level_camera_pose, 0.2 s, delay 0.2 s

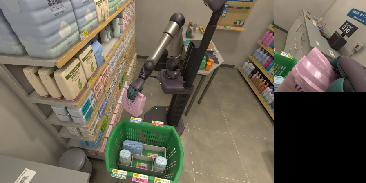R 1 653 615, -21 94 -27, -51 -34 -79, 52, tips 16 17 125, 20 90 128, 4 78 126, -13 85 122, -28 86 109. Base. Camera 1702, 1 69 72, 100 -2 0
R500663404479594473449466421052t500500500i500500500m500500500r500500500l500500500 B500500500

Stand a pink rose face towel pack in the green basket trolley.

R511673373487595472469469410037t500518497i500501499m500494498r500499500
